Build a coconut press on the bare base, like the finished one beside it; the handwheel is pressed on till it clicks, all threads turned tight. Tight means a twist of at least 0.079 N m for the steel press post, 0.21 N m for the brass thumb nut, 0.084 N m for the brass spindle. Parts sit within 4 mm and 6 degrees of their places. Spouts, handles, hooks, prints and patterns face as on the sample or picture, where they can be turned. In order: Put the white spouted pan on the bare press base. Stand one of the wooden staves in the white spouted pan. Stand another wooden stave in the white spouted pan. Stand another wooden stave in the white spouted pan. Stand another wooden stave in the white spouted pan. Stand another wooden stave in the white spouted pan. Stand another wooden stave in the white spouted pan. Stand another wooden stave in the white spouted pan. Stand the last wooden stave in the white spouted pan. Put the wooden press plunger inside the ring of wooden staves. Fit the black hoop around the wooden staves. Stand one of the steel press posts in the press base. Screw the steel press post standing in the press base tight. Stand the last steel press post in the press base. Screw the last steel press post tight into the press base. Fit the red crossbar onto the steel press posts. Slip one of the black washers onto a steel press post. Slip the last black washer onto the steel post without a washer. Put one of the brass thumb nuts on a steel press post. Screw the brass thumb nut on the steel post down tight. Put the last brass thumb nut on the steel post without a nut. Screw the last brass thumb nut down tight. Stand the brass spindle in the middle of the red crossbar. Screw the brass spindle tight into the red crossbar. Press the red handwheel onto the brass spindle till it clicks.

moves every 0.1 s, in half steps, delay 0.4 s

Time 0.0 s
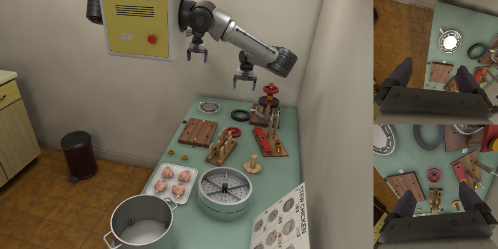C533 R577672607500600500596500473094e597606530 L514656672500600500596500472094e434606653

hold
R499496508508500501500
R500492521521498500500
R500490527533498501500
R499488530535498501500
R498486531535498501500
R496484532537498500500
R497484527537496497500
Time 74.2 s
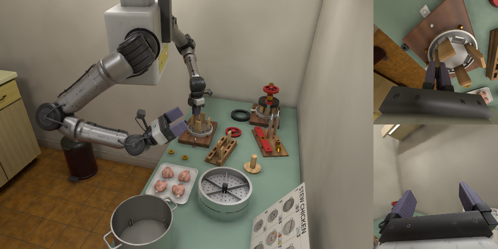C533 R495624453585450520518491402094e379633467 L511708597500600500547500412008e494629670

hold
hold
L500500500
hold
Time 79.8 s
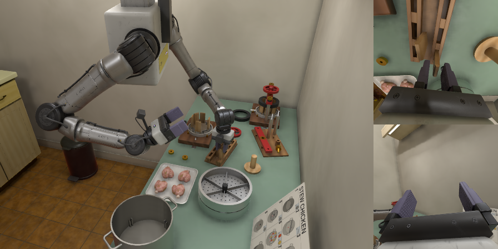C533 R495624453585450520518491402094e379633467 L541714523500600500587500450026e515660600

hold
hold
L502476499
L502448499e517488507
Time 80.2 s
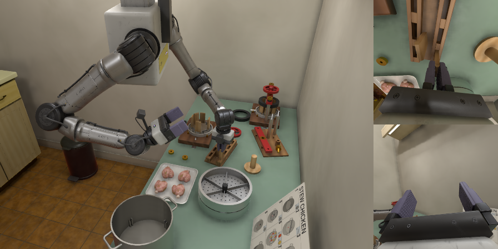C533 R495624453585450520518491402094e379633467 L541714523500600500587500450008e515660600

L503420500e525484507
L500402503500502500500e525482507
L496404511501510502500e526482512
L496420522503518500500e527480519
L495444534501528502500
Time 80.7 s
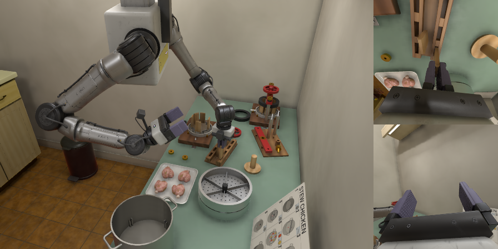C533 R495624453585450520518491402094e379633467 L541704523500600499587499450008e518658602

L492466539500536500500
L491480542500538500500
L491486542501538502500
L491488542501536502500
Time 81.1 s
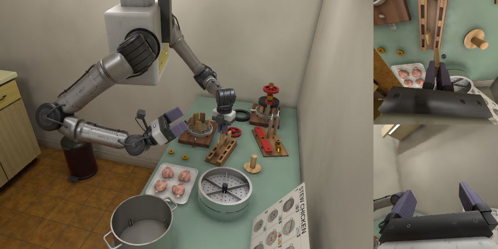C533 R495624453585450520518491402094e379633467 L540686527500600500579500439008e524654606

L491490542500536500500
L493492543500538500500
L493492543500538500500
L491492542500538500500
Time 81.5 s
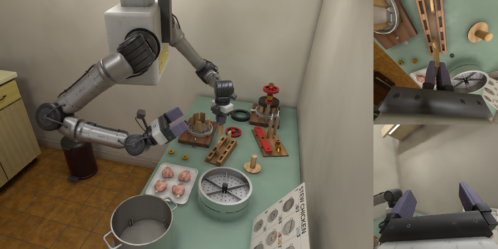C533 R495624453585450520518491402094e379633467 L538682536500600500559500419008e526650616

L491494542501538502500e507472544
L491496542501536502500e505470546
L493496541500536500500
L491498542500538500500
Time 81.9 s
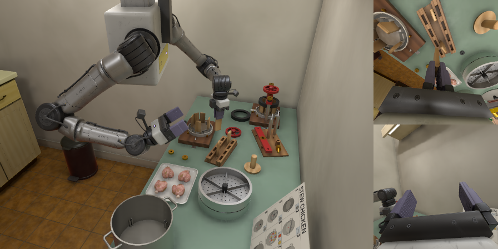C533 R495624453585451520518491402094e379633467 L536681546501600500533500406008e526645626

L491498542500538500500
L493496543501538502500
L491498542501536502500
L491500542500536500500
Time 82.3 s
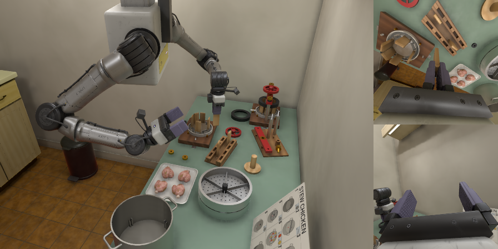C533 R495625453585451520518491402094e379632467 L534680555500600500505500400008e527639636

L491500542500538500500
L493500541500538500500
L493502541500536500500
L491504542501536502500
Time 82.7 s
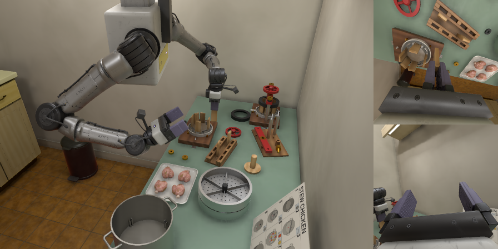C533 R495624453585450520518491402094e379632467 L532679565500600500476500403008e525633646

L491504545501538502500
L491504542500538500500
L491504542500536500500
L493508543500536500500
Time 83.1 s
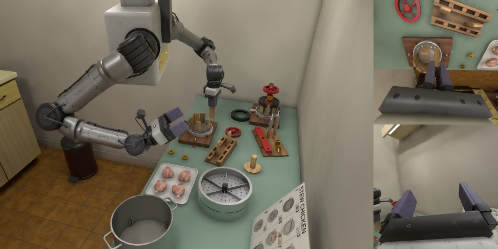C533 R495624453585451520518491402094e379632467 L531680574500600501450501414008e522627655

L493510543500538500500
L491516542500538500500
L492526539500536500500
L494558527500524500500e487500509
